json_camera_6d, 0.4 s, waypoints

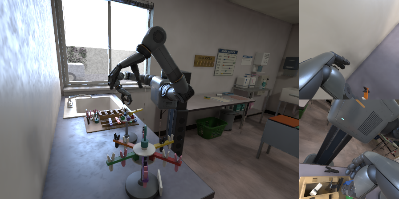R -203 31 1277, -6 96 26, 99 8 -10, 25, tips 16 26 124, 25 67 124, 6 68 125, -13 40 67. L -96 -59 609, -6 96 28, 97 -1 25, 96, tips 17 13 122, 29 -106 123, 6 -107 125, -18 -107 121. Base. Camera 535, 6 -96 -28
{"right": {"position": [-0.203, 0.031, 1.277], "rotation": [0.119, -0.256, 0.959, 0.991, 0.084, -0.100], "gripper": 0.025, "thumb": [0.016, 0.026, 0.124], "index": [0.025, 0.067, 0.124], "middle": [0.006, 0.068, 0.125], "ring": [-0.013, 0.040, 0.067]}, "left": {"position": [-0.096, -0.059, 0.609], "rotation": [-0.247, -0.288, 0.925, 0.967, -0.012, 0.254], "gripper": 0.096, "thumb": [0.017, 0.013, 0.122], "index": [0.029, -0.106, 0.123], "middle": [0.006, -0.107, 0.125], "ring": [-0.018, -0.107, 0.121]}, "base": [0.000, 0.000, 0.000]}

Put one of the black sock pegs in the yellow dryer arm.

{"right": {"position": [-0.210, 0.052, 1.298], "rotation": [0.073, -0.272, 0.959, 0.996, 0.076, -0.055], "gripper": 0.025, "thumb": [0.016, 0.026, 0.124], "index": [0.025, 0.068, 0.125], "middle": [0.006, 0.068, 0.125], "ring": [-0.013, 0.041, 0.066]}, "left": {"position": [-0.096, -0.059, 0.609], "rotation": [-0.247, -0.288, 0.925, 0.967, -0.012, 0.255], "gripper": 0.096, "thumb": [0.017, 0.013, 0.122], "index": [0.029, -0.106, 0.123], "middle": [0.006, -0.107, 0.125], "ring": [-0.018, -0.107, 0.121]}, "base": [0.000, 0.000, 0.000]}
